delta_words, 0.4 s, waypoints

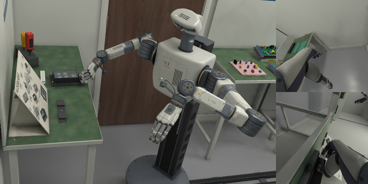R -217 1096 1804, -84 45 -30, 33 0 -94, 6, tips 17 32 106, 18 62 108, 6 44 72, -10 39 63, -21 40 57. L 225 885 1109, 0 100 0, 64 0 77, 96, tips 15 12 123, 21 -106 124, 4 -106 125, -13 -107 122, -28 -104 102. Base. Camera 1130, 8 53 84, 99 -14 0

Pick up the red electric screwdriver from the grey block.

R right 17 up 9 away 5 tipaway 0 open 2t501499500i500502500m500500501r500500502l501499502 L right 0 B500500500
